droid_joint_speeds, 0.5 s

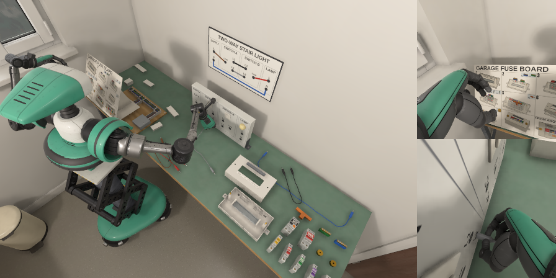R joints 63 65 -68 89 55 -73 150, 576 -413 52, 58 29 -76, -26 -82 -51, 0, tips 18 36 106, 18 56 108, 6 45 63, -10 43 56, -22 42 51. L joints -21 47 84 137 92 -94 36, 290 405 344, 34 -39 -86, -92 -34 -20, 35, tips 15 -21 124, 24 -72 126, 6 -71 126, -10 -40 66, -21 -39 59. Torso joints 291. Base. Camera -281 -825 1146, 53 26 -80, 46 -89 2

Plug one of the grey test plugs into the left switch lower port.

[0.00, 0.00, 0.00, -0.01, 0.00, 0.00, 0.00, 0.94, -0.002, -0.036, 0.015, -0.006, 0.034, 0.017, 0.000, 0.000, 0.000, 0.000, 0.000, 0.000, 0.000, 0.000, 0.000, 0.00, 0.00, 0.00, 0.00, 0.00, 0.00, 0.00, 0.63, 0.000, 0.000, 0.000, 0.000, 0.000, 0.000, 0.000, 0.000, 0.000, 0.000, 0.000, 0.000, 0.000, 0.000, 0.000, 0.000, 0.000, 0.000, 0.000]
